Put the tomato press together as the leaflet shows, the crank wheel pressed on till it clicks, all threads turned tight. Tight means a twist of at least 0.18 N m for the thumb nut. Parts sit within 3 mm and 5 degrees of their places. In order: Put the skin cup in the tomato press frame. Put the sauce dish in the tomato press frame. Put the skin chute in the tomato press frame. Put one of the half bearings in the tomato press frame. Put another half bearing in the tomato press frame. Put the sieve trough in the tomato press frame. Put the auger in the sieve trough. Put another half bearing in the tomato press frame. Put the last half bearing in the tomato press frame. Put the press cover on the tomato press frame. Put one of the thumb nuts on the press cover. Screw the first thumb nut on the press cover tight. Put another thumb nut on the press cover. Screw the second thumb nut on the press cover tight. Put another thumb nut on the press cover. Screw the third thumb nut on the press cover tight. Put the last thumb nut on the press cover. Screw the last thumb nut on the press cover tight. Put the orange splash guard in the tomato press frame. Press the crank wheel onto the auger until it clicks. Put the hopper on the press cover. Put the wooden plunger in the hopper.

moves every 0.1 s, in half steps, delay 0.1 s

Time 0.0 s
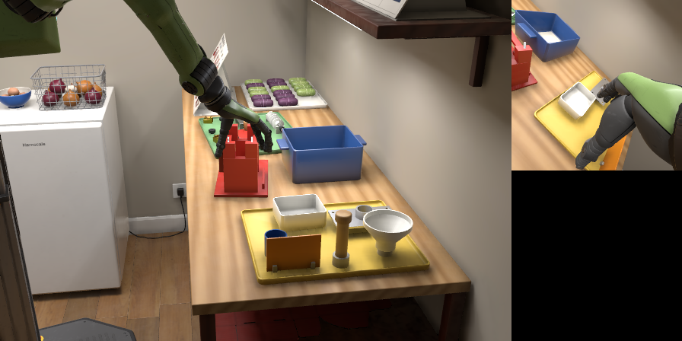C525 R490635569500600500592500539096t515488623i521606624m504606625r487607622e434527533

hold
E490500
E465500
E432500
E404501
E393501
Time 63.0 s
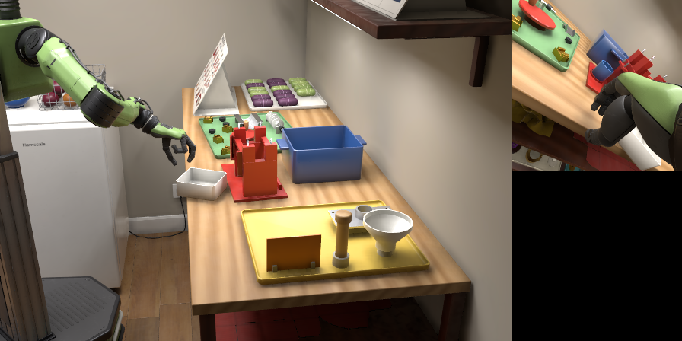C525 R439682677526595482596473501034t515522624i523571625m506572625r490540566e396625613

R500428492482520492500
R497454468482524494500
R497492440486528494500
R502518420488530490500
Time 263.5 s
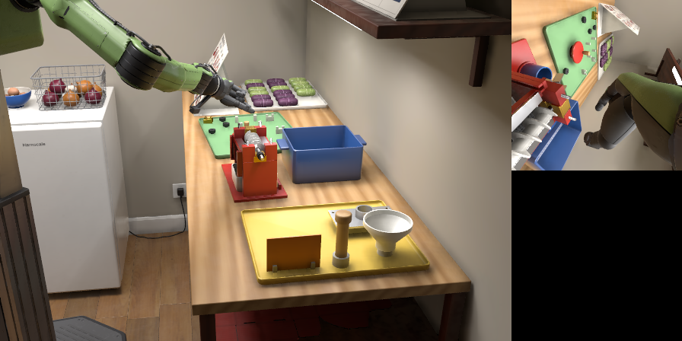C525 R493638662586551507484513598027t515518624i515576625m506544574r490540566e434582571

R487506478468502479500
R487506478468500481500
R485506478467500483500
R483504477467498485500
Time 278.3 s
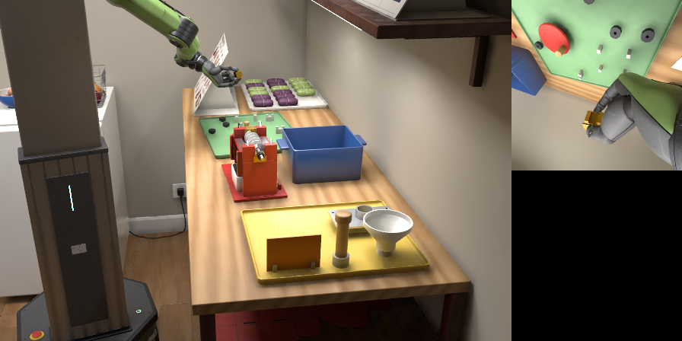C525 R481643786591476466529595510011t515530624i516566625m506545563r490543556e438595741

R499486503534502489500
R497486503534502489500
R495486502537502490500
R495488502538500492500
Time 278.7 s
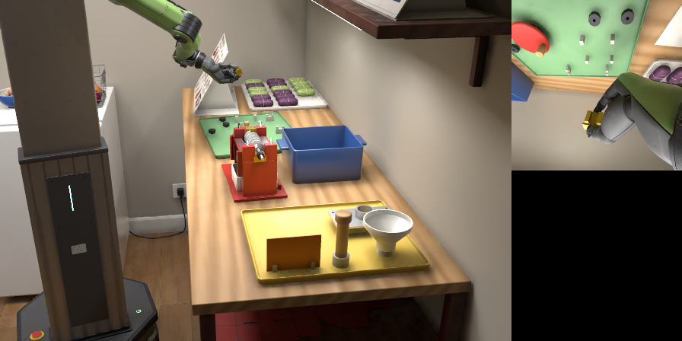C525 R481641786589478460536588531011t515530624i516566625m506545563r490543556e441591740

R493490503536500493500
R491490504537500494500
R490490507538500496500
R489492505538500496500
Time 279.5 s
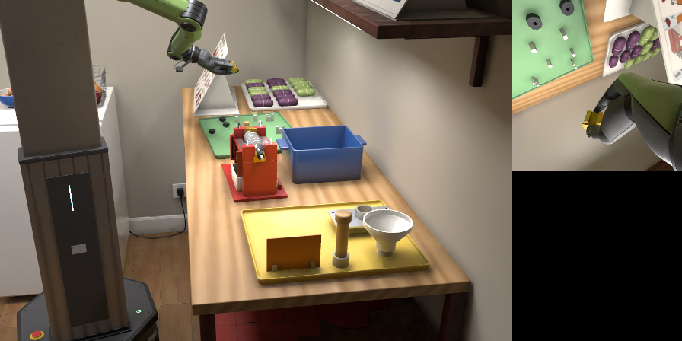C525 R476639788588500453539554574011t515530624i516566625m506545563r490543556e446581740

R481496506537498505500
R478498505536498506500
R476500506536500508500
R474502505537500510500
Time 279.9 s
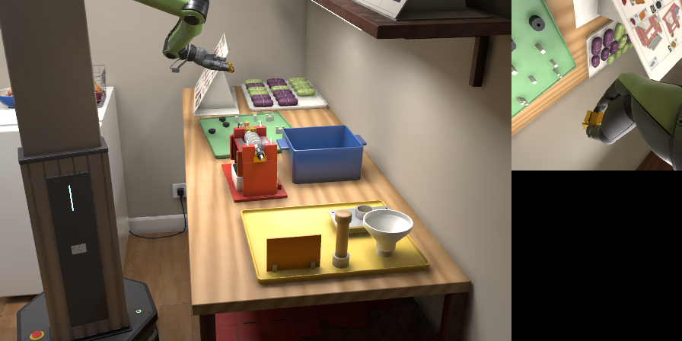C525 R472639789588515456537537585011t515530624i516566625m506545563r490543556e448576740

R474502505537500510500
R471502504536500512500
R469502503534500513500
R467502500535500515500
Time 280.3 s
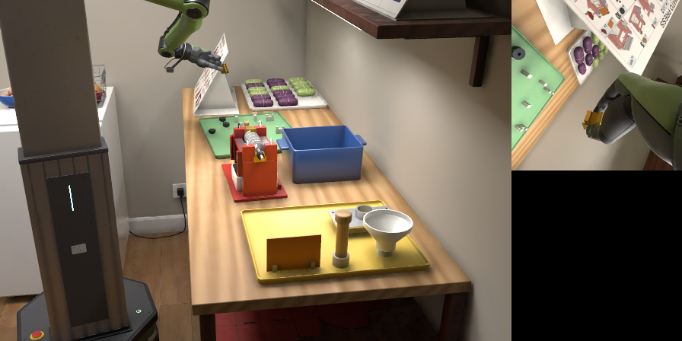C525 R466640791587533462534516593011t515529624i516566625m506545563r490543556e450571742

R465504500534502518500
R464504499532502518500
R462504498531502521500
R463504497529504520500
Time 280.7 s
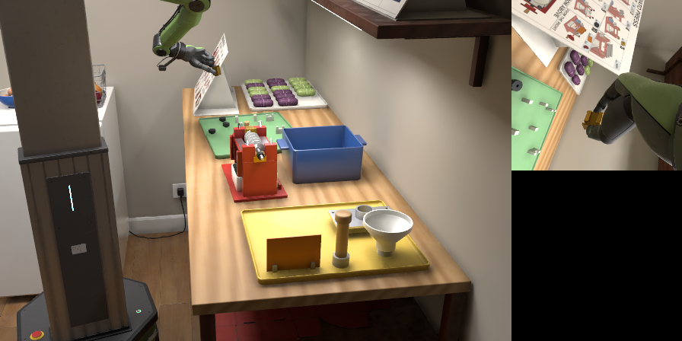C525 R458642791581552472534498594011t515529624i516566625m506545563r490543556e451565745

R477504497519504513500
hold
R498500501
hold
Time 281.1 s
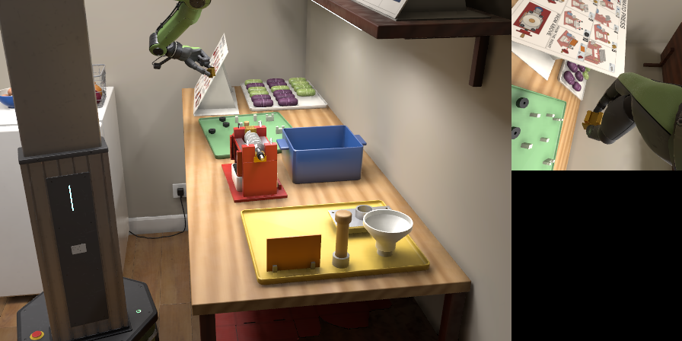C525 R455643791577559476536492593011t515529624i516566625m506545563r490543556e451564745

hold
R499506498e501504502
R499520498e501516502
R498534501e501532502
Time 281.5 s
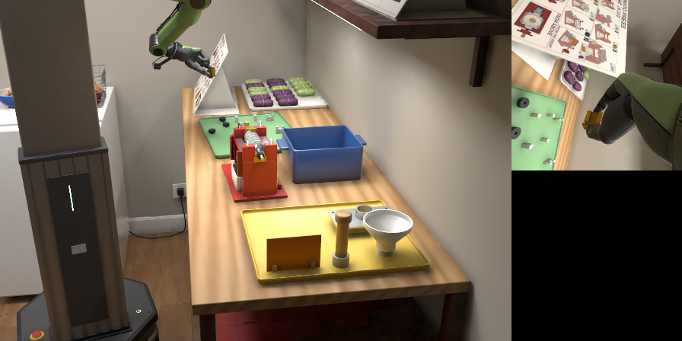C525 R455645791577559476536492593011t515529624i516566625m506545563r490543556e451566745

R498546501e499544498
R498556501e499552494
R498556501e500550496
R497552499e499546498
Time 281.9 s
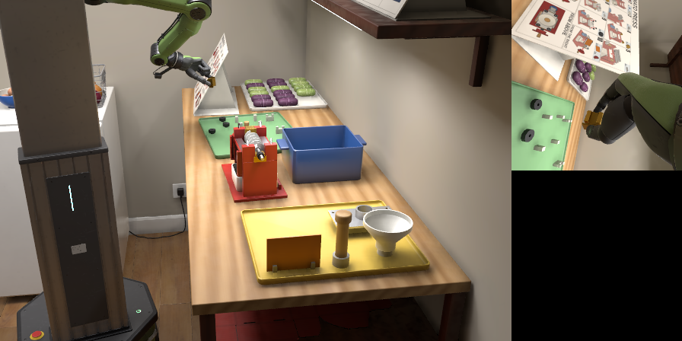C525 R455655791576560475536493593011t515529624i516566625m506545563r490543556e451576745

R497550499e500544500
R497550499e500544500
R496548502e500544500
R496548502e500546500
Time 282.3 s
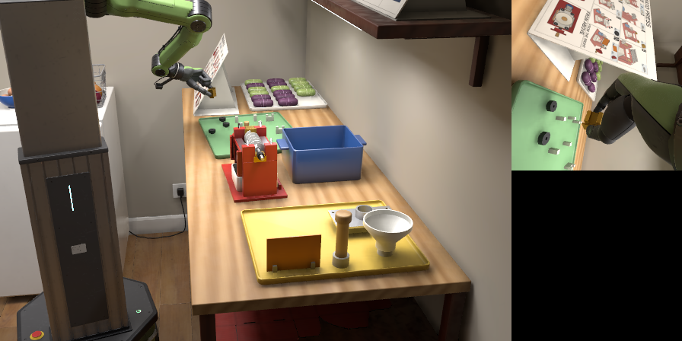C525 R455667791576560476536493593011t515529624i516566625m506545563r490543556e451586745

R496548502e500546500
R497544499e501542502
R497534499e499536507
R497520499e501522506
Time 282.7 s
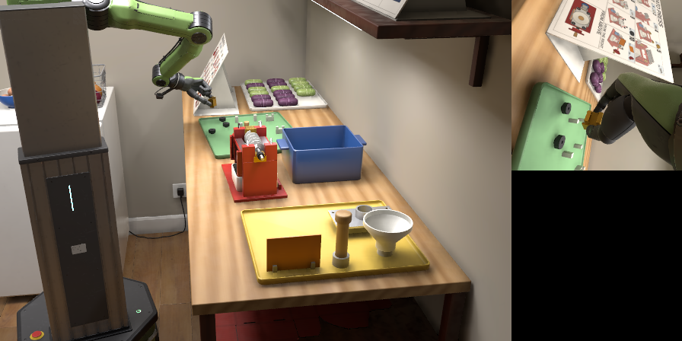C525 R455674791577559476536492593011t515529624i516566625m506545563r490543556e451595745

hold
hold
R500498500
hold
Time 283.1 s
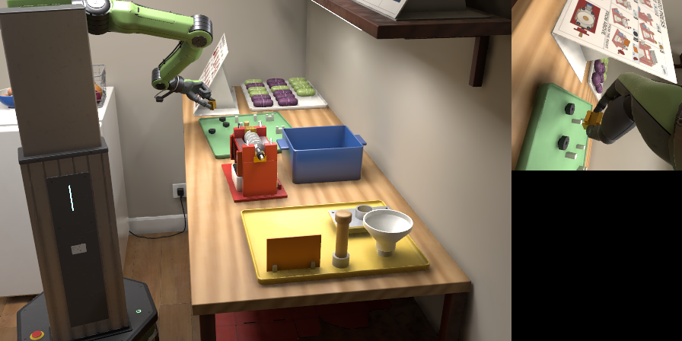C525 R455675791577559476536492593011t515529624i516566625m506545563r490543556e451597745

hold
R501522502497500508500
R503544501496500515500
R503552501495500518500
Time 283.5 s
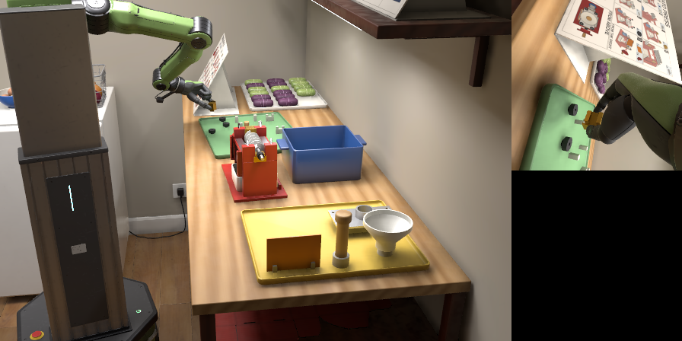C525 R455680791574562474536495593011t515529624i516566625m506545563r490543556e451600742

R501546502496500515500
R496530502498500510500
hold
hold
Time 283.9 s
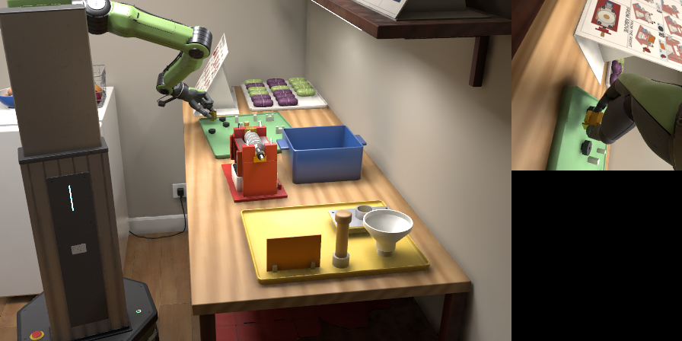C525 R455686791569567473536500593011t515529624i516566625m506545563r490543556e450605738

R500500500500498500500
R500500500
hold
R500498500500502500500
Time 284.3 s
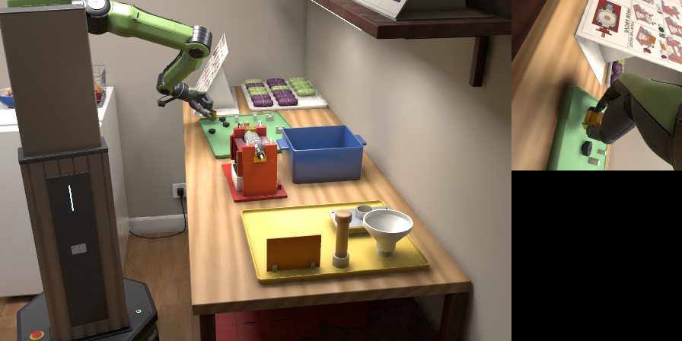C525 R455686791569567473536500593011t515529624i516566625m506545563r490543556e450604738

R502500499501508497500
R502500499500514496500
R500500500499512498500
R500500500
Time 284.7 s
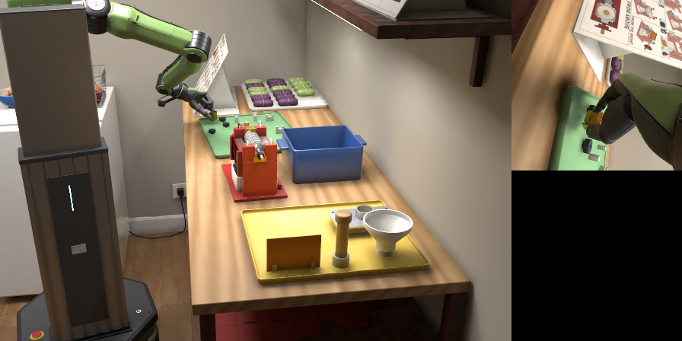C525 R455687791568566468542500591011t515529624i516566625m506545563r490543556e448610736

hold
hold
R500500500500500500500
R500506500e500508500
R498518501e500520500
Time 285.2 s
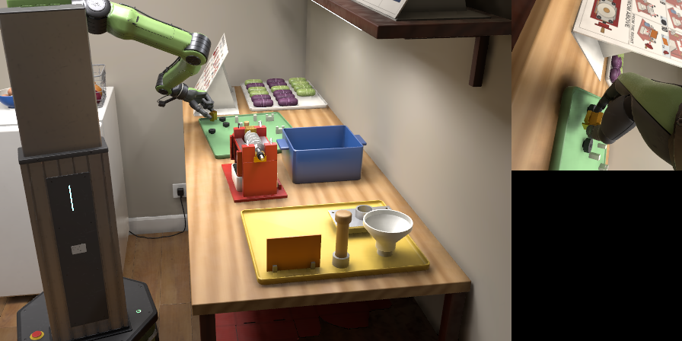C525 R456687791568566468543500590011t515529624i516566625m506545563r490543556e448610736

R497524499e500526500
R497516499e500518500
R500504500
Rt503515496
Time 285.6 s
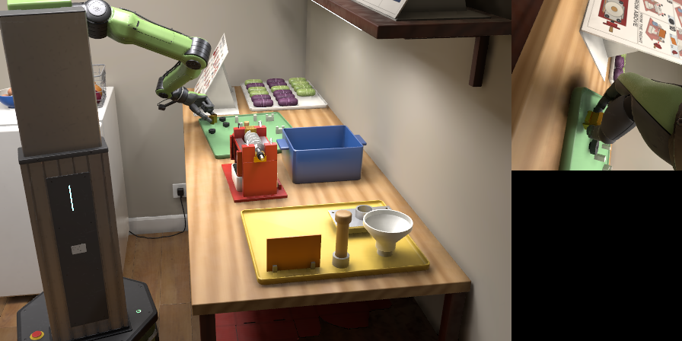C525 R455690791568566468543499590011t515530624i515566625m506545563r490543556e448614736

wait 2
Rt502510497i502489497
Rt500503499i500497499
Rt500499500i500501500
Rt500498500i500503500
Rt500497500i500503500
Rt500494500i500505500m500500501r500500501
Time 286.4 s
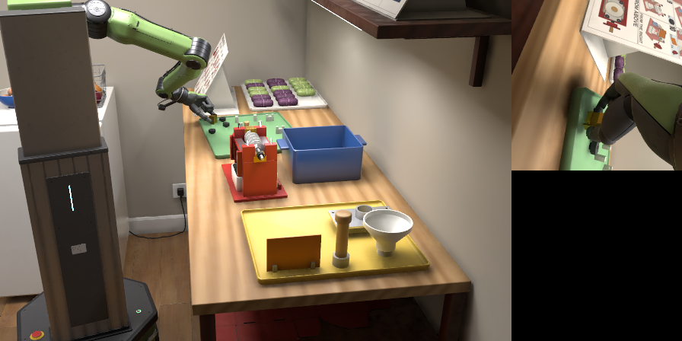C525 R455690791568566468543500590015t515527624i515569625m506545563r490543556e448614736

Rt500491500i500507500m500499505r500499505
Rm500498507r500497506
Rm500498508r500498507
Rm500500506r500499505
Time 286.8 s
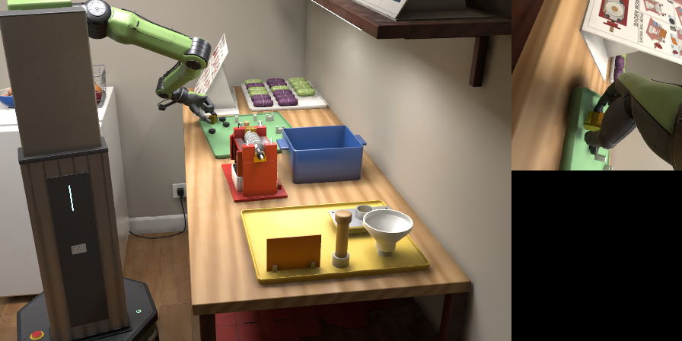C525 R455690791568566468543500590026t515518624i515576625m506543571r490540563e448614736

Rm500501504r500500504
hold
R500498500
R499490498501500497500
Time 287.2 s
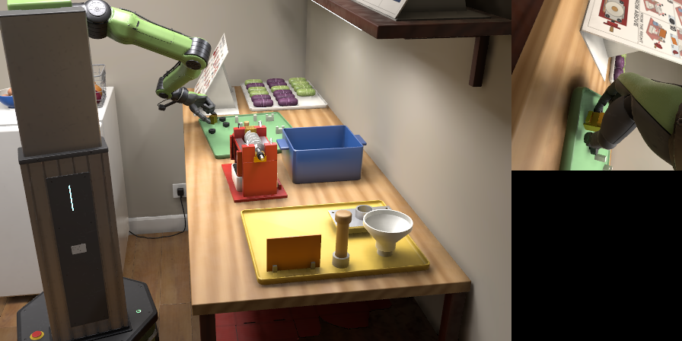C525 R455690791568566468543500590027t515518624i515576625m506544574r490540566e448614736

R497482499502500495500m500500501
R498474501503498492500
R498474501501498493500
R500484500500500496500
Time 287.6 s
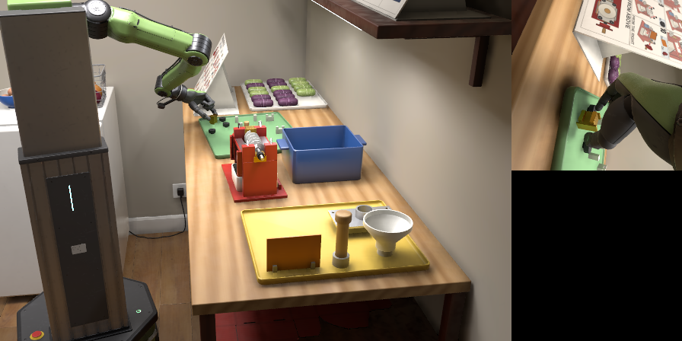C525 R455686791571563470542496591027t515518624i515576625m506544574r490540566e449610739

hold
hold
R499478498501500493500t500501500
R498456501502500486500t501502500i500499500
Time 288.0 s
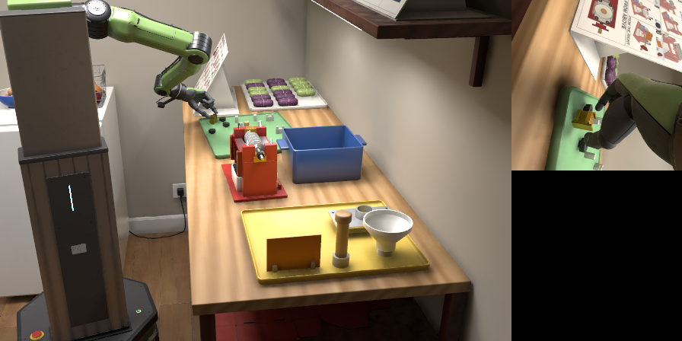C525 R455684791573562470542495591027t515518624i515576625m506544575r490540566e450609740

R493440508507498481500t501508499i501493499m500500498r500500499
R484442514511496486500t500501500i500500501m499500500r500500501
R474472525514490502500t500507499i500494499m500500499r500500499
R466506531514486518500t499499501i499500501m500500501r500500501
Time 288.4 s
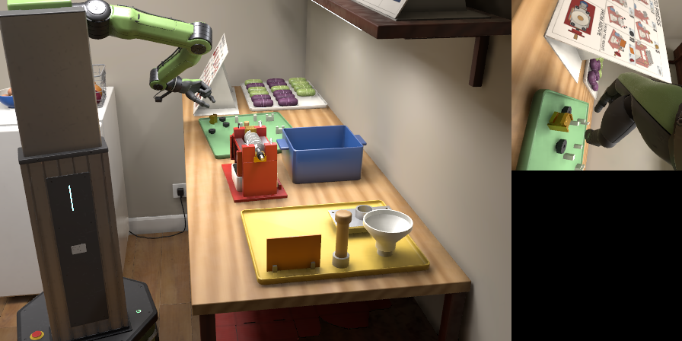C525 R452673794578558477538485591022t515522624i516573625m506544574r490540566e450601747

R460524533515486528500t500505500i500494499m500500499r500500499
R455530531514486531500t500497501i500502501m500500501r500500501
R451530528512486532500i500501500
R448528526510486533500m500500501
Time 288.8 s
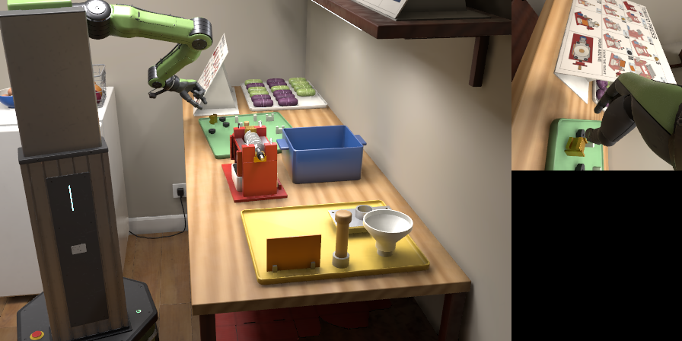C525 R442680802563578493531484594021t515522624i515572625m506544574r490540566e450599749

R444526523509486535500
R443524519509488535500
R441522516507490534500
R440522512503490536500e498490514
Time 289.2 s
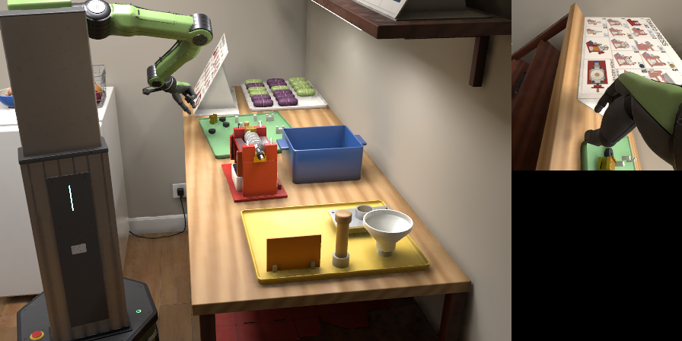C525 R431685806545590501527486595022t515521624i515572625m506544574r490540566e450597751

R440522507502490539500e495480524
R439520506499490538500e495480522
R443520504499492536500e498490514
R447520504497492537500e497494508
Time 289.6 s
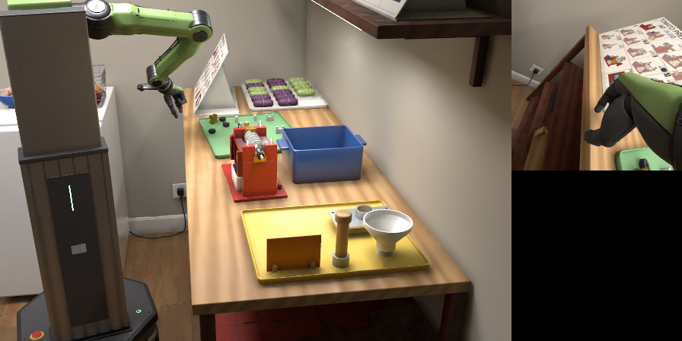C525 R417690808519598503524492597022t515521624i515572625m506544574r490540566e449593755

R451522502495492537500e499494507
R455520503495492537500e499498503
R461520502492492536500
R466518502492492536500
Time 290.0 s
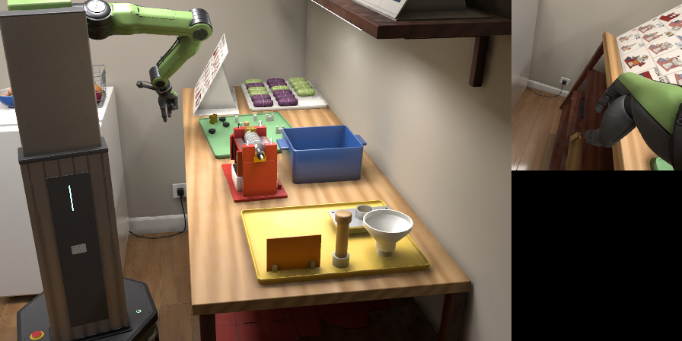C525 R407694808492600499519502598022t515521624i515572625m506544574r490540566e449593756

R473516503492492536500
R479514503492492536500
R486510502492490536500
R491506500492490536500
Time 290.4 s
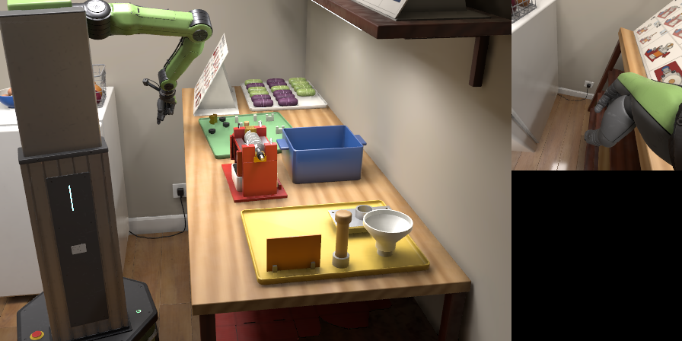C525 R401697808467594492511512599022t515521624i515572625m506544574r490540566e449594754

R497502499491490535500
R502496495491490535500
R503490492492490536500
R508484488492490536500
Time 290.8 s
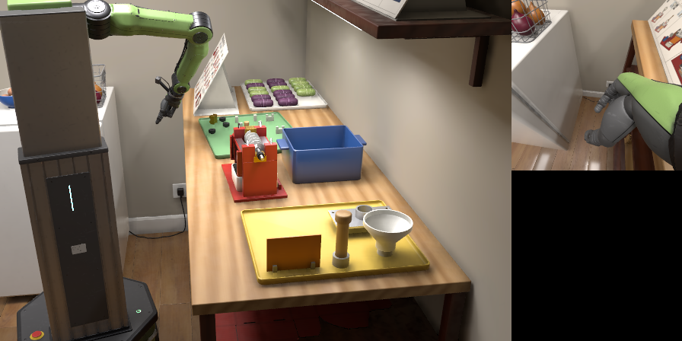C525 R400696807445582484500519598022t515521624i515572625m506544574r490540566e450596751

R510480484491488535500
R513474481491488535500
R518470477491488535500
R521464473492488536500
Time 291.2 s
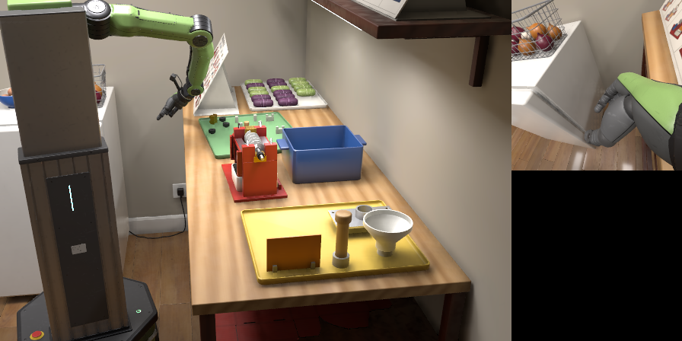C525 R403690803428564474486523596022t515521624i515572625m506544574r490540566e450598749

R524460470492488536500
R528454465491488535500
R532450464491486535500
R534446458491486535500
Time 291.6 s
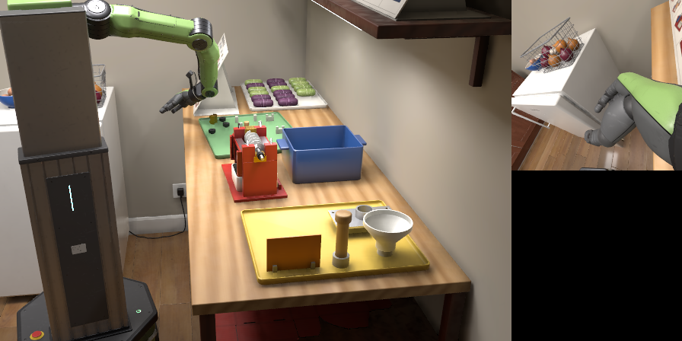C525 R408680796417543464472523593022t515521624i515572625m506544574r490540566e451600746

R537444455491486535500
R540444453493486534500
R540466451496492526500
R535496456498502514500
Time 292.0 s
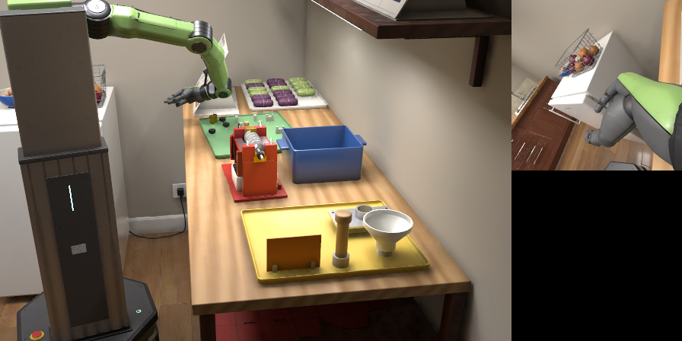C525 R417670786413523456460520590022t515521624i515572625m506544574r490540566e451602743

R524532470501512497500
R509554485503518488500
R500542496503512488500
R500518500
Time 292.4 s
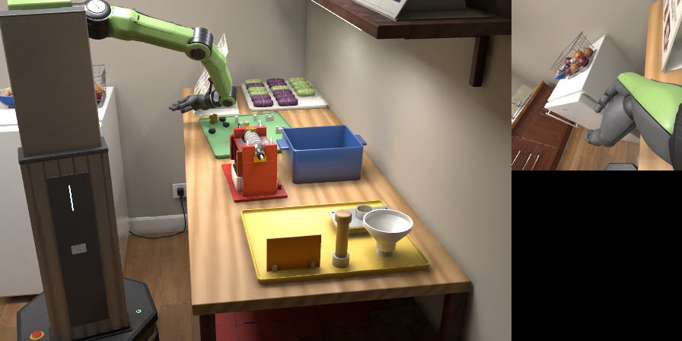C525 R420678782410527465470520593022t515521624i515572625m506544574r490540566e451606737

hold
hold
hold
R499492498e499492498
R500480500e499480498
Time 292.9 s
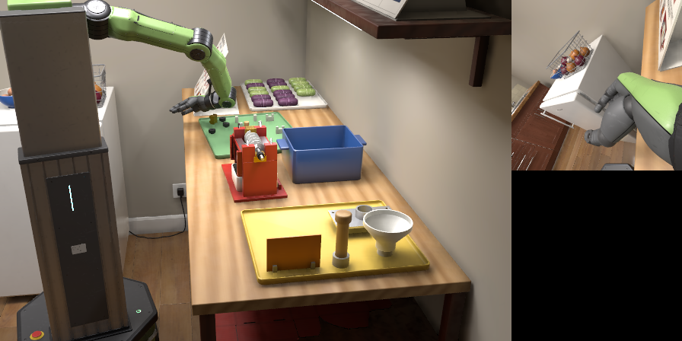C525 R420678782411528465470520593022t515521624i515572625m506544574r490540566e451606737

R498464501e500468500
R497452499e501458502
R497440499e499452503
R499442498500502500500e499452503
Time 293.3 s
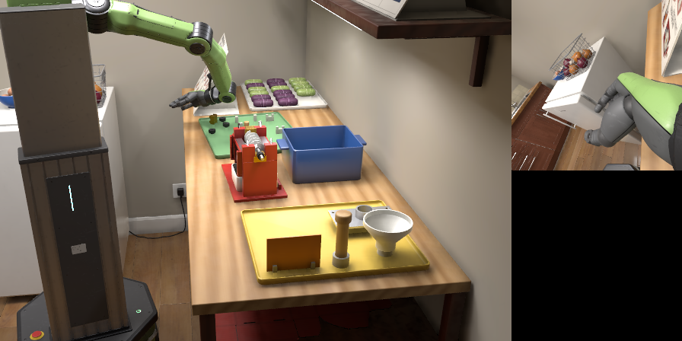C525 R420670782411528465469520593022t515521624i515572625m506544574r490540566e451597738

R499448498e500454500
R499452498e500456500
R497452499e500454500
R497452499e500454500
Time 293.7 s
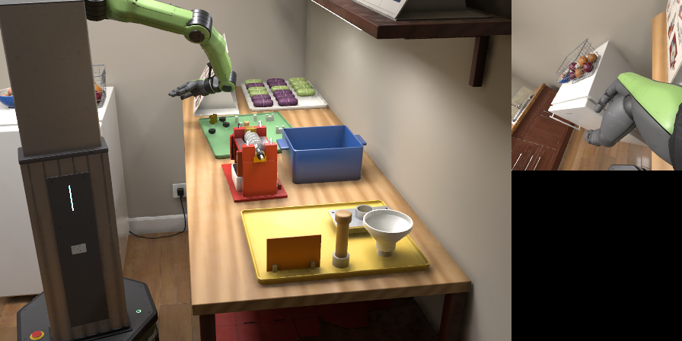C525 R420660782410527465469520593022t515521624i515572625m506544574r490540566e451587738

R497450497e501454502
R499450498e501454502
R499452498e500454500
R499460498e501456497
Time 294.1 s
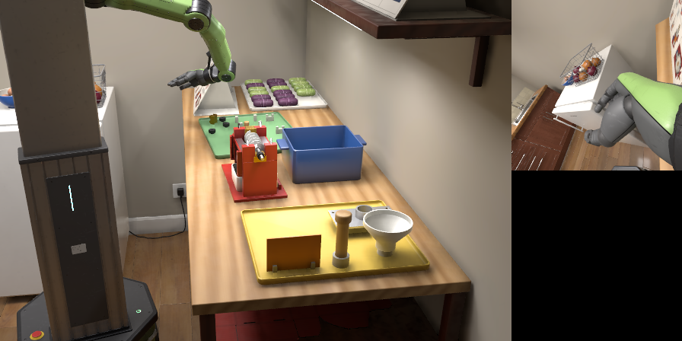C525 R420650782410527465469520593022t515521624i515572625m506544574r490540566e451577737

R497474499e501468497
hold
R500500500
hold
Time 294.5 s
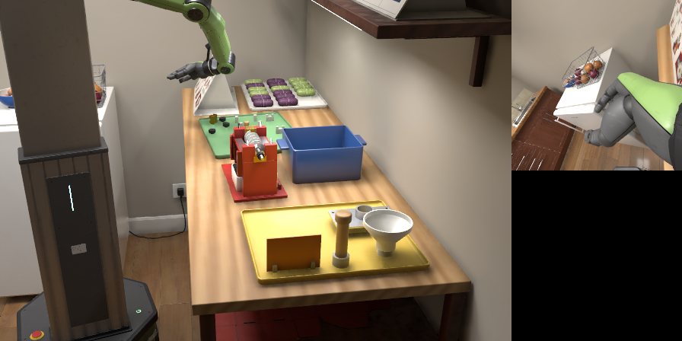C525 R420646782410528466470520593022t515521624i515572625m506544574r490540566e451573737

hold
hold
R522514510505508491500
R546532519510518482500
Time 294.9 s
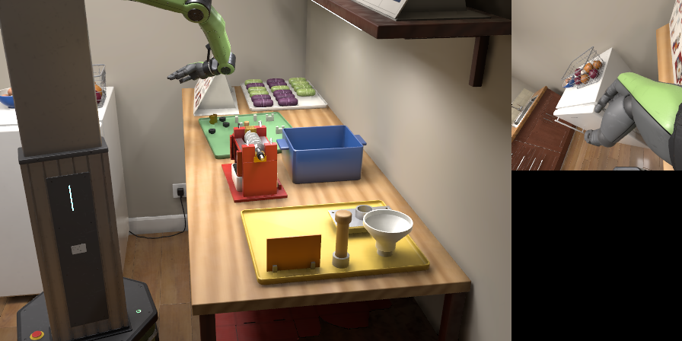C525 R420646782410528466471520594022t515521624i515572625m506544574r490540566e451574737

R561542523510524478500
R564544521509526476500
R567544518509526476500
R569544513509526476500
